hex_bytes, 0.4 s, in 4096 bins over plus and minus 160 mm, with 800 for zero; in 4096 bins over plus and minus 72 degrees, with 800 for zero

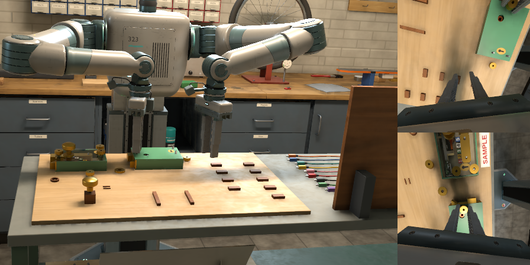R -154 532 1591, -1 100 0, 2 0 100, 23. L 72 521 1569, 0 100 0, -57 0 82, 36. Base. Camera 1481, 2 28 96, 100 -7 0

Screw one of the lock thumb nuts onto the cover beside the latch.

7FE800820800800800E607FB805807800800800B78800800800
